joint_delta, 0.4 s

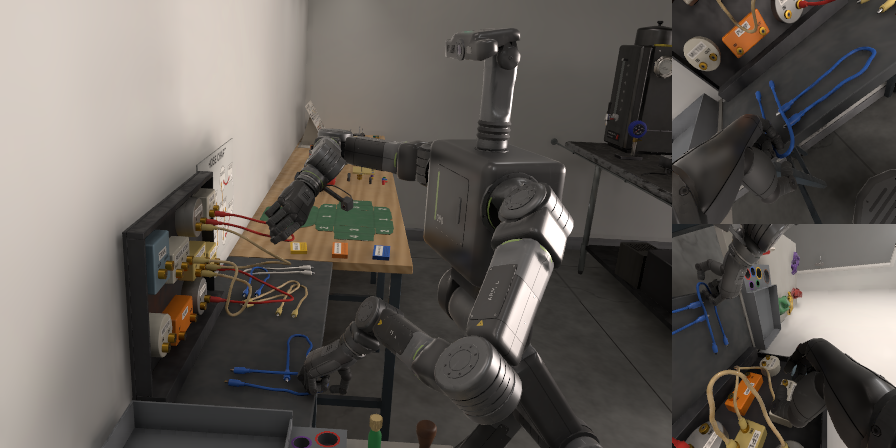R joints 89 57 -86 134 52 -49 -10, 433 -104 1094, 72 -6 -69, 9 100 0, 10, tips 18 29 106, 18 65 108, 6 43 74, -10 41 66, -21 39 59. L joints 48 43 -89 123 15 -65 73, 338 69 817, -4 -8 -100, -94 35 1, 10, tips 17 -29 106, 17 -65 108, 7 -43 73, -10 -41 64, -21 -39 59. Torso joints 349. Base. Camera 586 1119 1513, -23 -93 -29, -97 22 4

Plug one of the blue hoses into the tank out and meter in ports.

R486483499508468486526501t500500500i500500500m500500500r500500500l500500499 L549516508547559474439501t500500500i500500500m500500501r500501502l500500500
